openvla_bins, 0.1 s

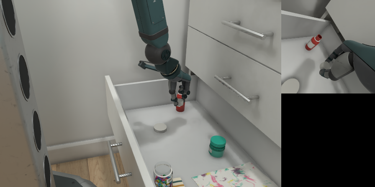R 139 25 918, 5 90 43, 77 -31 56, 11, tips 15 28 124, 15 64 125, 7 45 63. Camera 554, -1 -89 -46

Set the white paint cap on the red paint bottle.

131 116 141 128 125 126 0 128 128 128 128 128 128 128 128 128
